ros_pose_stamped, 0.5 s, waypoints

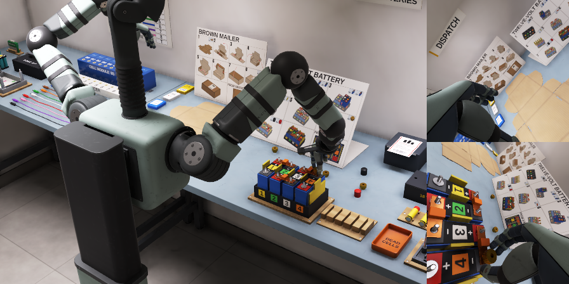R 492 -293 129, 0 1 -100, 75 66 1, 26, tips 12 20 104, 20 58 105, 5 58 105, -8 33 56. L 434 358 401, 0 0 -100, -100 0 0, 81, tips 13 10 103, 18 -89 104, 3 -89 105, -11 -90 102. Base. Camera -822 -1018 1087, 66 57 -50, 63 -78 -6
right_pose: {position: {x: 0.4923, y: -0.2930, z: 0.1286}, orientation: {x: -0.413, y: -0.911, z: -0.004, w: 0.002}}
right_gripper: {position: 0.0255}
right_thumb: {thumb_x: 0.0122, thumb_y: 0.0201, thumb_z: 0.1045}
right_index: {index_x: 0.0200, index_y: 0.0583, index_z: 0.1051}
right_middle: {middle_x: 0.0049, middle_y: 0.0582, middle_z: 0.1048}
right_ring: {ring_x: -0.0083, ring_y: 0.0335, ring_z: 0.0556}
left_pose: {position: {x: 0.4336, y: 0.3583, z: 0.4011}, orientation: {x: 0.707, y: -0.707, z: 0.000, w: 0.001}}
left_gripper: {position: 0.0806}
left_thumb: {thumb_x: 0.0126, thumb_y: 0.0103, thumb_z: 0.1033}
left_index: {index_x: 0.0177, index_y: -0.0890, index_z: 0.1043}
left_middle: {middle_x: 0.0034, middle_y: -0.0895, middle_z: 0.1053}
left_ring: {ring_x: -0.0105, ring_y: -0.0901, ring_z: 0.1021}
base: {forward: 0.0000, left: 0.0000, turn_left: 0.000}

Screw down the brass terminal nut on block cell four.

right_pose: {position: {x: 0.4940, y: -0.2931, z: 0.1285}, orientation: {x: 0.148, y: -0.989, z: -0.007, w: 0.001}}
right_gripper: {position: 0.0247}
right_thumb: {thumb_x: 0.0124, thumb_y: 0.0196, thumb_z: 0.1043}
right_index: {index_x: 0.0195, index_y: 0.0575, index_z: 0.1051}
right_middle: {middle_x: 0.0048, middle_y: 0.0584, middle_z: 0.1055}
right_ring: {ring_x: -0.0083, ring_y: 0.0335, ring_z: 0.0557}
left_pose: {position: {x: 0.4340, y: 0.3587, z: 0.4008}, orientation: {x: 0.707, y: -0.707, z: 0.000, w: 0.000}}
base: {forward: 0.0000, left: -0.0001, turn_left: 0.000}
